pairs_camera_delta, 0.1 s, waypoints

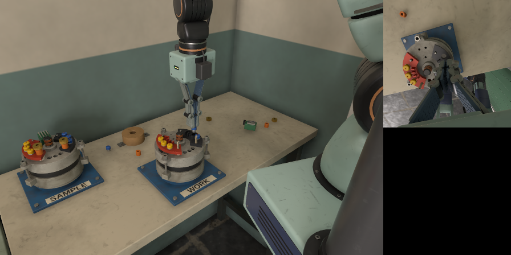R 3 -21 735, 0 86 51, 78 -33 54, 1. Base. Camera 513, 0 -86 -52

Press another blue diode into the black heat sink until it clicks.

position x=+1 y=+1 z=+0 rotation rx=+0.1 ry=+0.0 rz=+0.2 grip=-1 | base forward=+0 left=+0 turn_left=+0.0
